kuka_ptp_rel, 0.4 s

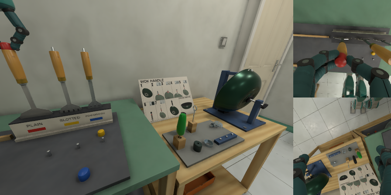R joints 120 90 -64 110 127 -115 -34, 327 -297 454, -1 0 -100, 0 100 0, 126, tips 0 -75 146, 12 74 147, -12 74 147. L joints 110 76 -86 68 -75 99 -53, 531 417 330, 0 2 -100, 37 -93 -2, 12, tips 0 15 144, 12 -13 145, -12 -16 146. Torso joints 471. Base. Camera 199 -1 283, 94 0 -35, 0 -100 0

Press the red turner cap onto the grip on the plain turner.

R: PTP_REL {A1 0.15, A2 0.22, A3 0.12, A4 0.17, A5 0.15, A6 -0.08, A7 0.07}
L: PTP_REL {A1 0.99, A2 0.01, A3 0.34, A4 -0.44, A5 -0.04, A6 1.22, A7 -0.06}
L: GRIP(0.5)
L: SET_middle({middle_x 0.0, middle_y -0.9, middle_z 0.7})
